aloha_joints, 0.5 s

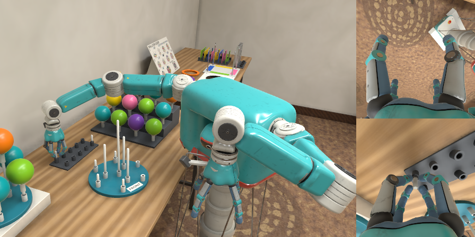R joints 71 65 -85 51 -76 72 42, 547 -535 798, 0 1 -100, -73 69 0, 23, tips 0 -18 123, 18 0 123, 0 19 123, -17 0 124. L joints 81 72 -43 100 -77 115 -39, 439 331 1083, 0 0 -100, 0 -100 0, 126, tips 0 73 123, 73 0 123, 0 -73 123, -73 0 123. Torso joints 382. Base. Camera 934 735 1602, -59 -68 -43, -78 62 7
[1.421, 1.250, -0.758, 1.739, -1.341, 2.014, -0.689, 1.00, 0.000, 0.073, 0.123, 0.073, 0.000, 0.123, 0.000, -0.073, 0.123, -0.073, 0.000, 0.123, 1.247, 1.131, -1.489, 0.889, -1.323, 1.254, 0.729, 0.18, 0.000, -0.018, 0.123, 0.018, 0.000, 0.123, 0.000, 0.019, 0.123, -0.017, 0.000, 0.124, 0.382, 0.000, 0.000, 0.000]

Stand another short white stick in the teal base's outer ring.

[1.421, 1.250, -0.758, 1.739, -1.341, 2.014, -0.689, 1.00, 0.000, 0.073, 0.123, 0.073, 0.000, 0.123, 0.000, -0.073, 0.123, -0.073, 0.000, 0.123, 1.244, 1.129, -1.489, 0.889, -1.324, 1.250, 0.730, 0.00, 0.000, -0.008, 0.123, 0.007, 0.000, 0.124, 0.000, 0.008, 0.124, -0.006, 0.000, 0.124, 0.382, 0.000, 0.000, 0.000]
